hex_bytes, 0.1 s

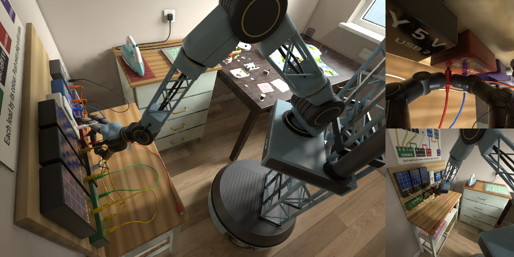R -343 653 465, -85 52 13, -33 -70 63, 4, tips 0 -17 158, 30 106 170, 0 10 160, -30 107 171. Base. Camera 1519, 8 75 66, 99 -10 0

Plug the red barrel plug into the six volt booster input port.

7F37F980B80180C802DEA8007F28048008227E2800816803800800800800800800
